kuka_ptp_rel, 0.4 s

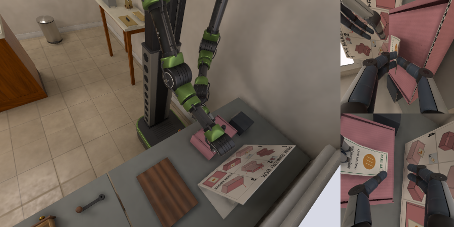R joints -2 30 47 26 -104 -30, 604 -61 137, 17 67 -72, 91 18 38, 44, tips 0 -31 145, 12 30 147, -12 30 146. L joints -47 0 85 -15 -74 56, 488 -34 119, 84 10 -54, -53 -7 -84, 0, tips 0 6 144, 12 -6 146, -12 -6 146. Torso joints 843. Base. Camera 698 -589 887, -43 42 -80, 57 81 11

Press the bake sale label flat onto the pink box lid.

R: PTP_REL {A1 -2.60, A2 4.62, A3 -12.22, A4 -0.80, A5 7.39, A6 -1.70}
R: GRIP(43.5)
L: PTP_REL {A1 0.24, A2 0.12, A3 0.01, A4 0.85, A5 -0.52, A6 -0.68}
